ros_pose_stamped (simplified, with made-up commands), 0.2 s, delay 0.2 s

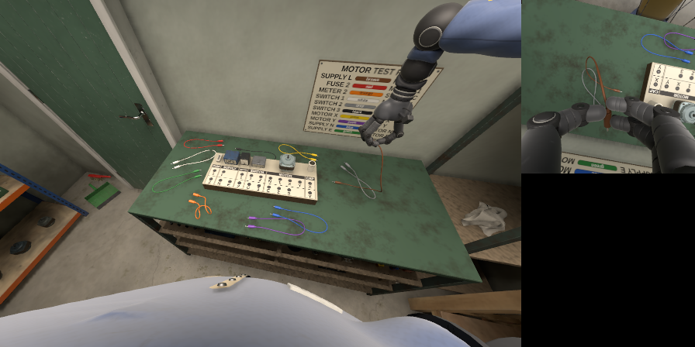R 723 -331 285, -12 -1 -99, -14 99 1, 2, tips 0 -15 158, 15 6 160, -15 14 160. Base. Camera 131 7 754, 60 12 -79, 19 -98 -1
pose: {position: {x: 0.7233, y: -0.3313, z: 0.2851}, orientation: {x: 0.072, y: -0.995, z: 0.000, w: 0.062}}
gripper: {position: 0.0020}
thumb: {thumb_x: 0.0000, thumb_y: -0.0146, thumb_z: 0.1583}
index: {index_x: 0.0152, index_y: 0.0059, index_z: 0.1601}
middle: {middle_x: -0.0152, middle_y: 0.0140, middle_z: 0.1600}
base: {forward: 0.0000, left: 0.0000, turn_left: 0.000}

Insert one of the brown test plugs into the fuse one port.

pose: {position: {x: 0.7326, y: -0.3440, z: 0.3995}, orientation: {x: -0.152, y: -0.982, z: -0.018, w: 0.112}}
gripper: {position: 0.0002}
thumb: {thumb_x: 0.0000, thumb_y: -0.0088, thumb_z: 0.1551}
index: {index_x: 0.0152, index_y: 0.0014, index_z: 0.1577}
middle: {middle_x: -0.0152, middle_y: 0.0084, middle_z: 0.1571}
